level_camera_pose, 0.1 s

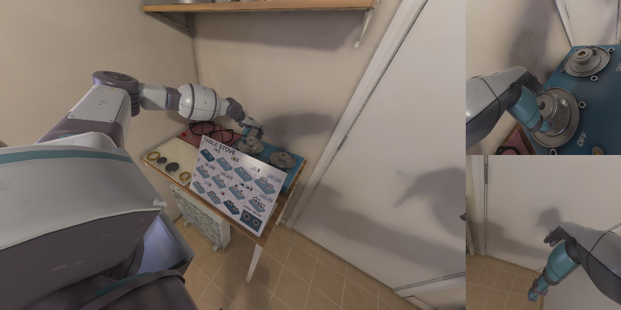R 652 444 162, 0 100 0, 71 0 71, 119, tips 21 -14 152, 30 130 154, 6 130 155. L 112 553 749, 1 100 5, -91 3 -42, 69, tips 22 -13 154, 30 -102 155, 6 -102 155. Base. Head 45 42. Camera 689, 0 67 74, 100 0 0
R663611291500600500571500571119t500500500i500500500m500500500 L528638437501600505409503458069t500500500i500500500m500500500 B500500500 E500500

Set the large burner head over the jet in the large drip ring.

L528639437501600505409503458055t501485499i500510500m501505499
